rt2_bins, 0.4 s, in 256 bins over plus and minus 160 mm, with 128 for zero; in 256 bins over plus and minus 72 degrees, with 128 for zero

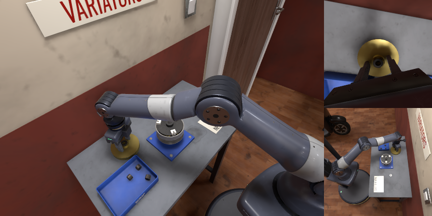R 550 423 34, 1 0 -100, 64 -77 0, 50. Camera 108 459 631, 63 -32 -71, -51 -86 -6

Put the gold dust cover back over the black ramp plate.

0 128 128 128 128 128 128 231
